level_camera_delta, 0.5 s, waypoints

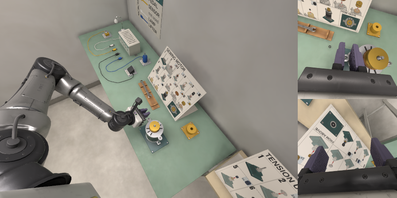R 479 623 -311, 12 98 13, -99 13 -2, 94. L -18 683 291, 68 57 47, 56 1 -83, 14. Base. Head 45 61. Camera 1732, 0 88 48, 100 0 0

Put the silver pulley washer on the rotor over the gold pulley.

R500500500 L531466435500508500496 B500500500
